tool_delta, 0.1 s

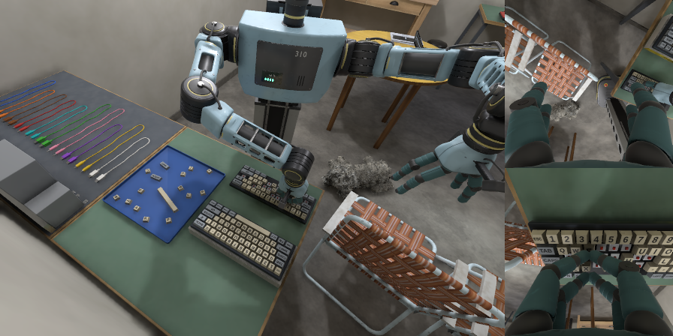R 168 642 420, 13 97 22, -87 1 48, 0, tips 19 -6 131, 19 7 131, -19 6 131, -19 -6 131. L 415 389 288, 0 100 0, -99 0 13, 112, tips 19 66 131, 19 -66 131, -19 -66 131, -19 66 131. Base. Camera 688, 4 77 64, 100 -6 0

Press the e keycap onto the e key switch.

R501501507499499500500t500513494i500479490m500481490r500519490 L502500501500500500500 B500500500
